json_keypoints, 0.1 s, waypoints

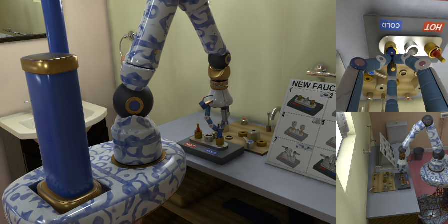R 407 -20 107, 5 7 -100, 45 89 8, 6, tips 0 -10 145, 9 7 146, -11 6 146. Base. Camera -497 -747 539, 64 70 -30, 72 -69 -7
{"arm": {"points": [401.2, -28.4, 226.6, 401.3, -32.1, 106.0, 413.2, -8.8, 108.2], "thumb": [0.0, -9.7, 144.6], "index": [8.9, 6.6, 145.8], "middle": [-10.8, 6.5, 145.7]}, "base": [0.0, 0.0, 0.000]}

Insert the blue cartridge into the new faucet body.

{"arm": {"points": [402.2, -27.8, 213.7, 400.7, -32.9, 93.0, 413.6, -7.7, 95.1], "thumb": [0.0, 6.6, 135.2], "index": [-13.6, -7.9, 128.9], "middle": [11.4, -6.9, 130.6]}, "base": [0.2, -0.4, 0.000]}
